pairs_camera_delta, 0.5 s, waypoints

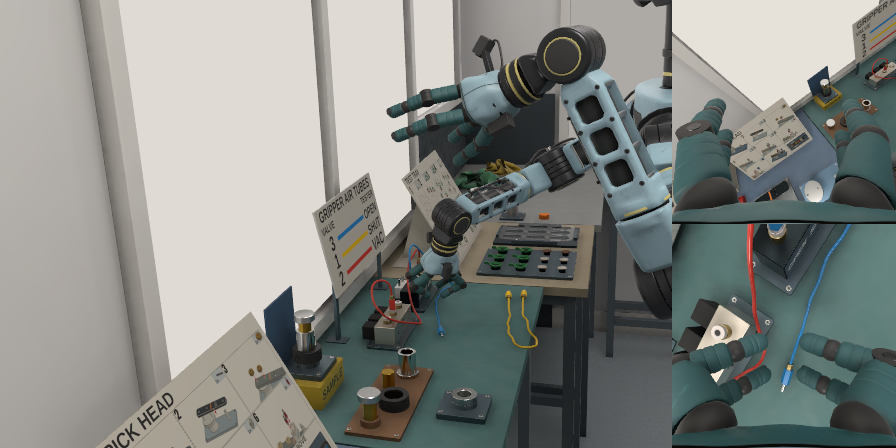R 225 168 1786, -13 82 55, 97 -1 25, 25, tips 19 -21 109, 19 21 109, -19 20 109, -19 -20 109. L 130 -122 1048, -69 37 62, 71 18 68, 112, tips 19 66 131, 19 -66 131, -19 -66 131, -19 66 131. Base. Camera 737, -7 -96 -27

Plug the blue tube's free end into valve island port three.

R: position x=+12 y=+30 z=-34 rotation rx=-16.0 ry=+15.0 rz=-4.3 grip=+1 thumb thumb_x=+0 thumb_y=+0 thumb_z=+0 index index_x=+0 index_y=+0 index_z=+0 middle middle_x=+0 middle_y=+1 middle_z=+0 ring ring_x=+0 ring_y=+0 ring_z=+0 | L: position x=+0 y=+0 z=+0 rotation rx=+0.0 ry=+0.0 rz=+0.1 | base forward=+0 left=+0 turn_left=+0.0
